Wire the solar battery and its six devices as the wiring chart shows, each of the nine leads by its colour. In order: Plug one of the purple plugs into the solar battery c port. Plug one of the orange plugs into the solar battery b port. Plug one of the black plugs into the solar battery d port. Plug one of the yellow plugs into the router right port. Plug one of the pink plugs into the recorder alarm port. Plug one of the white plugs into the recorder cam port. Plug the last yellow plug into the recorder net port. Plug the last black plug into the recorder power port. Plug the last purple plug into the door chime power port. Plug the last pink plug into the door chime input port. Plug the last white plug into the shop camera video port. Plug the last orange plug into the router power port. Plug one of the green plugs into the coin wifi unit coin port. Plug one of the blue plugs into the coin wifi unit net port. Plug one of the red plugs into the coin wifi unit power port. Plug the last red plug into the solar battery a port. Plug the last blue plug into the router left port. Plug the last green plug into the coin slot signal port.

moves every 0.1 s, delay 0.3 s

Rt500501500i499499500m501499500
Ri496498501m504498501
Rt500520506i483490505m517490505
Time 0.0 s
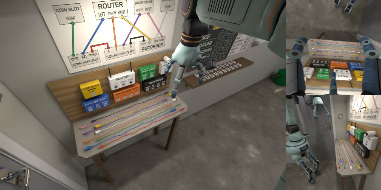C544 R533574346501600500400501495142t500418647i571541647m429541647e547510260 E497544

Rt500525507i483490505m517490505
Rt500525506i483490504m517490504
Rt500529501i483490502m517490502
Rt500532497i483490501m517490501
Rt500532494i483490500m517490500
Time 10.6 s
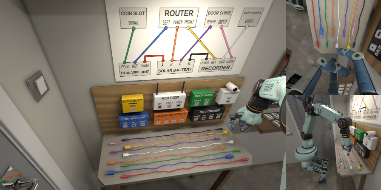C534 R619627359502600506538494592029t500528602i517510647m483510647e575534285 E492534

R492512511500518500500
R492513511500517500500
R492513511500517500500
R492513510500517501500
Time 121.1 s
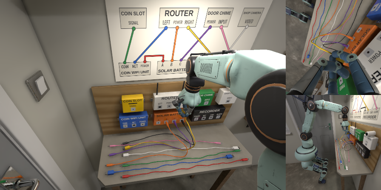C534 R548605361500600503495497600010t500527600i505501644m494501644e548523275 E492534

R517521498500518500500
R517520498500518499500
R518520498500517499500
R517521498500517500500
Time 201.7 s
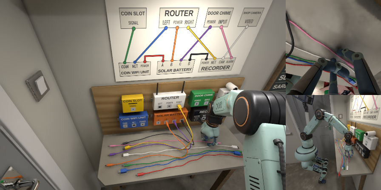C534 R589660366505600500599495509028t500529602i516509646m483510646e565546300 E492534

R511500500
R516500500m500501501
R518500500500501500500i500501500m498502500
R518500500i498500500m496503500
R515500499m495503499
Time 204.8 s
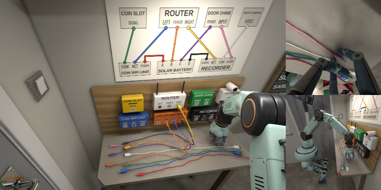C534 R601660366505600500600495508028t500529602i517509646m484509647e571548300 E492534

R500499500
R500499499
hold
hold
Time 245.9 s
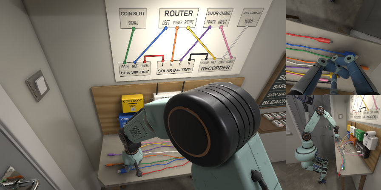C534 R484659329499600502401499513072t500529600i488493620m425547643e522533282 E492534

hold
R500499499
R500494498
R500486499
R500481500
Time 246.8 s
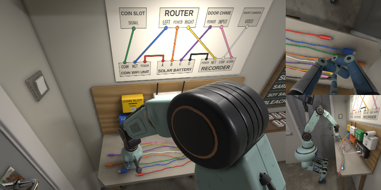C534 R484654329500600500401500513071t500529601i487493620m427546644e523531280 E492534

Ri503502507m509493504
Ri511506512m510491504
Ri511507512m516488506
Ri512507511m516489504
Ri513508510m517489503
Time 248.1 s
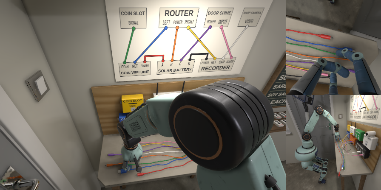C534 R484653329500600500401500513038t500528602i514508645m468518650e523530280 E492534

R498497505500497501500
R496495511500494501500
R495492518500490501500
R492489525500486502500
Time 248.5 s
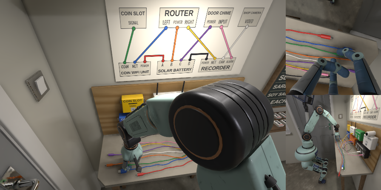C534 R484653329500600500401500513029t500528602i516509646m482510647e523530280 E492534

R490489529500485502500
R490489530501484502500
R490489531501484502500
R490491528500486502500
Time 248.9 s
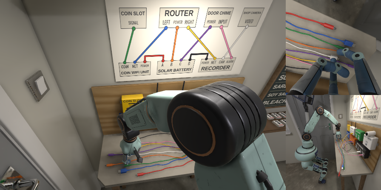C534 R482649336498600499400498498028t500528602i516509646m483510646e523532282 E492534

R492494522500489501500
R495496516500492501500
R497497508
hold
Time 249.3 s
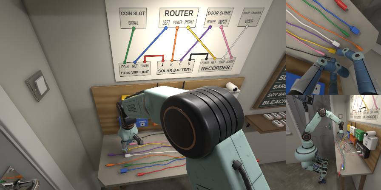C534 R477644349496600499403495475028t500528602i516509646m483510646e521538288 E492534

R500500500
hold
R501501500
R504507501500498500500
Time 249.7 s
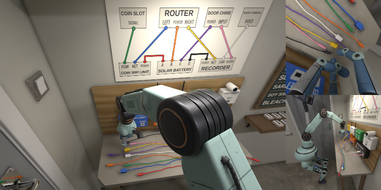C534 R476643353495600498405495468028t500528602i516509646m483510646e520540290 E492534

R507515502500496500500
R510523504500494500500
R511527504501493500500
R509526503501495500500
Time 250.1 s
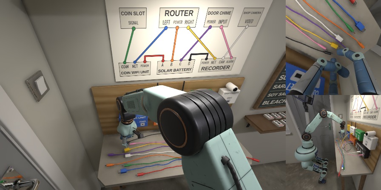C534 R476644354495600498406495467028t500528602i516509646m483510646e520541290 E492534

R505521502500497500500
R502516500
R500512500
R500507500
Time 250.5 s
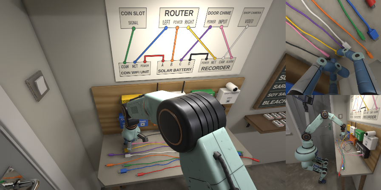C534 R481655355495600498409495459028t500528602i516509646m483510646e520545294 E492534

hold
hold
Ri500500501m500500501
hold
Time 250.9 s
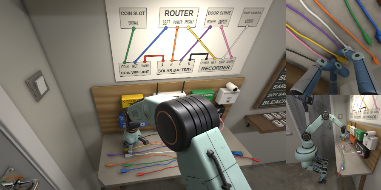C534 R481660355495600498409495458028t500528602i516509646m483510646e520547296 E492534

R501499499
R501498498m500500501
hold
R500500500m500500499
Rm500500499
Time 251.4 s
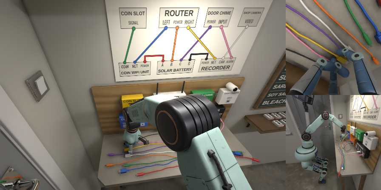C534 R481660355495600498409495458028t500528602i517510647m483510647e520547296 E492534

Ri500500499
hold
hold
hold
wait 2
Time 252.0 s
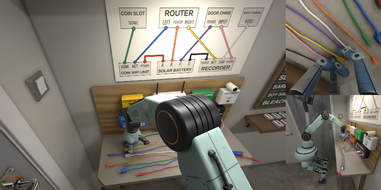C534 R481660355495600498409495458028t500528602i516510646m483510647e520547295 E492534

Ri492495499m509495499
Ri490494497m511494497
Ri489494497m511493496
Ri490494496m510494495
Ri490494495m509495495
Ri488494494m512495494
Ri486496493m514496493
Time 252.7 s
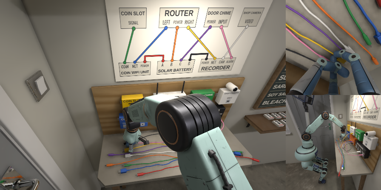C534 R481660355495600498409495458013t500528602i507504644m493503644e520547296 E492534

Rt500500498i484498492m516499492
Rt500499497i482499489m519501489
Ri481501489m520502489
hold
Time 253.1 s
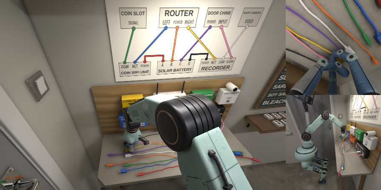C534 R481660355495600498409495458011t500528602i506500644m494500644e520547295 E492534

hold
hold
R500491500
R500480500
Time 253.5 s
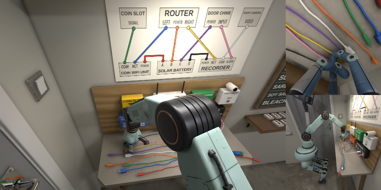C534 R481660355495600498409495458010t500527599i506503645m494502645e520547295 E492534

R503470500500503500500
R508464500500507500500
R515459501500512500500
R522457501500516500500
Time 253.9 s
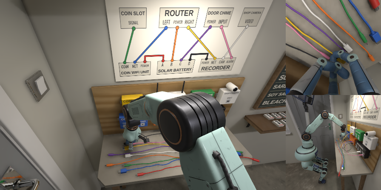C534 R482654355495600498409495459010t500527599i506503645m494503645e521545294 E492534

R528460502500518500500
R532464502500518499500i491496494m509496494
R536467502500518499500i488494492m512495492
R539469503500518499500t500501501i486494490m515494490
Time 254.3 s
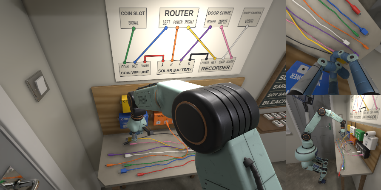C534 R489636355494600500403494478011t500527599i506503645m494503645e527536288 E492534

R541469503500519499500t500501502i484496490m516496490
R541471502500518499500i482499489m518499489
R541472503500518499500t500500502i481501489m519502489
R541472503500518499500
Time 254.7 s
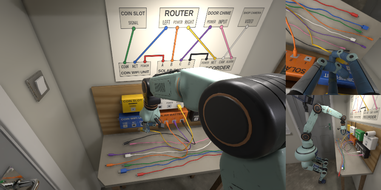C534 R506622357495600502400495505010t500528600i506499644m494499644e535528281 E492534

R542472503500518499500
R542473503500518499500t500500497i491498495m509498495
R543479503500518499500i487496492m513497492
R545484502500518499500t500500499i484496490m516496490
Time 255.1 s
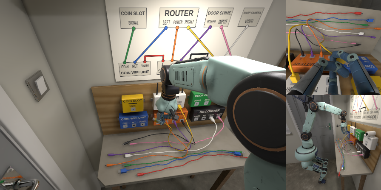C534 R524609358496600503406496533011t500528602i506502644m494502644e542523275 E492534

R548491499500519498500m517498490
R548499496500518498500i483498489m518499489
R545508498500518499500t500500501i482500489m519501489
R543515503500518499500
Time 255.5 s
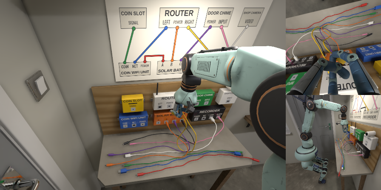C534 R544600359498600504418496558011t500528600i506501644m494501644e547521272 E492534

R539525507500518498500
R536532510500518498500
R536536508500519499500
R535535504501518499500
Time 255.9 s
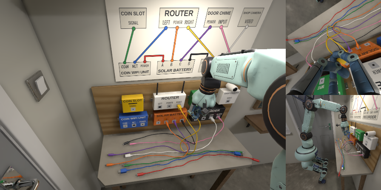C534 R563605359500600504437497578011t500528601i506503644m494503644e551521272 E492534

R535536502501518499500
R533535504500518499500
R527531513500515499500
R520525523500511499500
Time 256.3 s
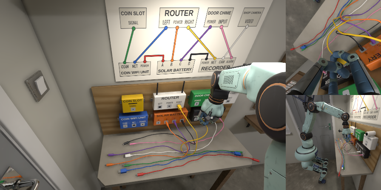C534 R579621362503600504461497592011t500528601i506503644m494503644e557526280 E492534

R510515524500507499500
R502506521
R499501512
R499500504
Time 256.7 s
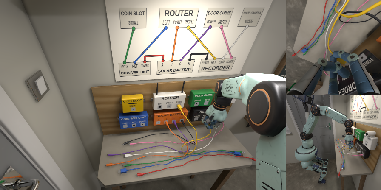C534 R589633369504600502481499598011t500528601i506503644m494503644e563535290 E492534

hold
hold
R501502501500499500500
R503504503499498500500
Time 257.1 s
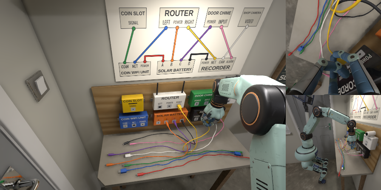C534 R589634373505600503482498598011t500528601i506503644m494503644e564539294 E492534

R504505504
R504505504498499501500
R503503504
R502503504
hold
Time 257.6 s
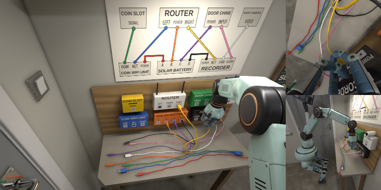C534 R590635374505600502480499598011t500528601i506503644m494503644e565541296 E492534

hold
R500500500
hold
hold
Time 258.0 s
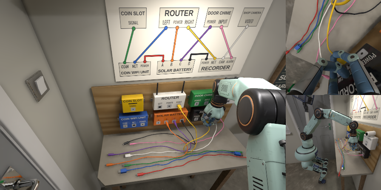C534 R591636376504600500480500598011t500528601i506503644m494503644e566544298 E492534

R500501502500500499500
R500502503
R499501503
R500500503
R500500502
R500500502
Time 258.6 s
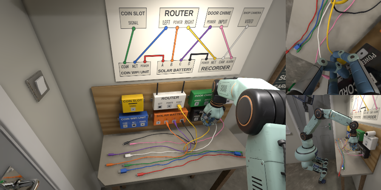C534 R591637377505600500480501598011t500528601i506503644m494503644e566544298 E492534

R499500502
hold
R500500502
hold
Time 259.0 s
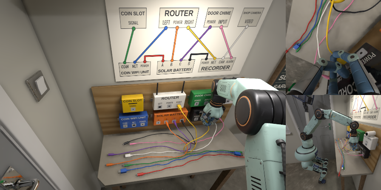C534 R591637377505600500480501598011t500528601i506503644m494503644e566545299 E492534

R500500501502500500500
R500498502506501501500
R500497502511502501500
R499496503513502502500
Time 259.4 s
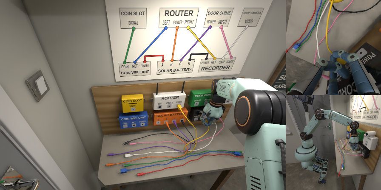C534 R591637378505600500480501598011t500528601i506502644m494503644e566545299 E492534

R499496503514502502500
R500497503514502502500
R500496504514502502500t500500501i493500497m507500497
R500497506509502501500t500500499i488501496m511500496
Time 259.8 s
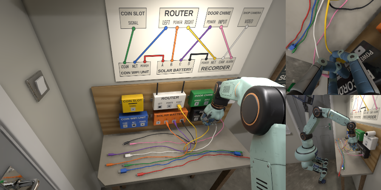C534 R591636378503599513482488598011t500528601i506501643m494501643e565540295 E492534

R500499507t500499498i484504495m515502494
R499499508i483504494m517504492
R499499509i482503492m519503490
R499499510i481503490m519503489
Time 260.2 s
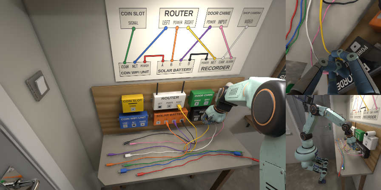C534 R591635380501596529485471595011t500528601i506497643m494498643e564534290 E492534

R499500510
R499500511
R499500511
R499500510
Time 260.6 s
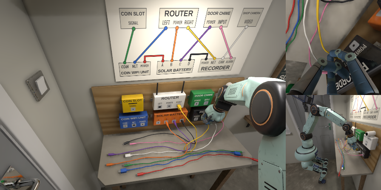C534 R590635381501596529485471595014t500527599i505493642m494493642e565535291 E492534

R498499511
hold
R500501502500500500500
R501500501501500500500
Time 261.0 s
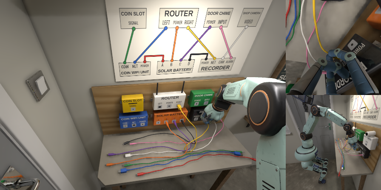C534 R590635383501596529485471595017t500527600i506490640m494491641e565537292 E492534

hold
R500500504
hold
hold
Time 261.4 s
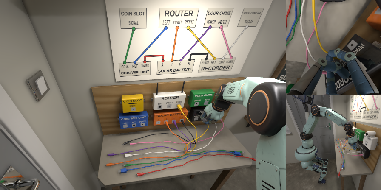C534 R590635383501596529485472595016t500527599i505491641m494492641e565536292 E492534

R500499500502500500500
R501499496
R502499494
R502500494
R501500496
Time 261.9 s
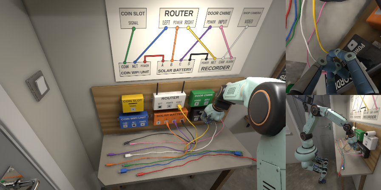C534 R590635382501596530485471595014t500527600i505493641m494493642e565536291 E492534

hold
hold
hold
Rt500501501i508504501m493504500
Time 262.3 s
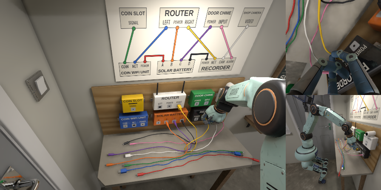C534 R591635380501595531485470594009t500527599i505500644m494500644e564534289 E492534

Ri507504500
Rt500501502i507504500m493504500
Rt500500502i509505501m491505501
Rt500500501i508506502m494505502
Rt500500498i505505503m496504503
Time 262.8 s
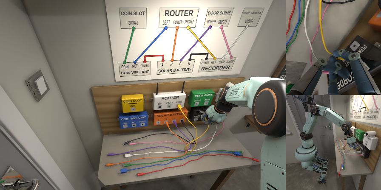C534 R591635379501595531485470594017t500528601i510503644m490503643e564534289 E492534

Ri501503502m499503502
hold
hold
R501492496
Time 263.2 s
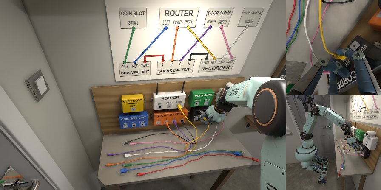C534 R591635379501595531485470594029t500528601i518509646m483509646e564534289 E492534

R500483492499499500500t500500501
R492474488499496501500
R483469486498492502500t500500502
R474467484497489503500t500500502
R467468483496486503500
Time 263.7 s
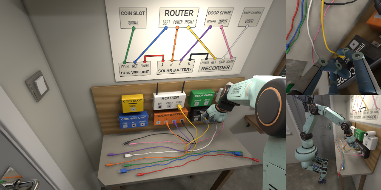C534 R591632378501595530485470594029t500528600i517509646m483510646e564532286 E492534

R465468484495485502500
R464468483496485500500
R464468483496486499500
R464469482496486499500
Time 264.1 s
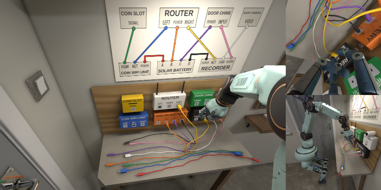C534 R580618371493596526471473592029t500528602i517509646m483510646e559525278 E492534

R462476480496485499500
R458483479497485499500
R455493478497485499500
R455503477496485498500
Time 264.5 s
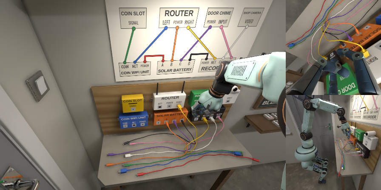C534 R565604363490598519452478585029t500528603i517509646m483510646e554519269 E492534

R458514479496485498500
R460522481497485498500
R462530483497485498500
R466534485498486498500
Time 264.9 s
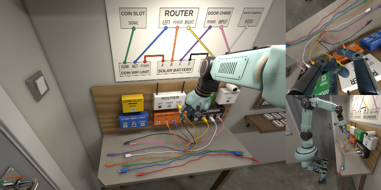C534 R546601353489599512434484573029t500528602i517509646m483510646e549516261 E492534

R468536487498486498500
R468537488498486498500
R467538491498486498500
R467538493499486497500
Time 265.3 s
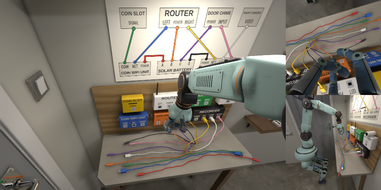C534 R530613345491599506418489557029t500528603i517509646m483510646e546516262 E492534

R468539495499486497500
R469540497499486498500
R473540500499487498500
R477539502500488498500
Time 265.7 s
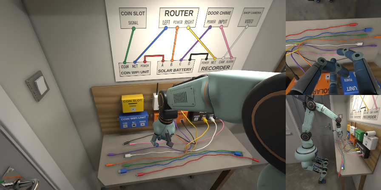C534 R516629340495600502408494538029t500528602i517509646m483510646e541520269 E492534

R484532503500490498500
R490521502500493499500
R495510501
hold
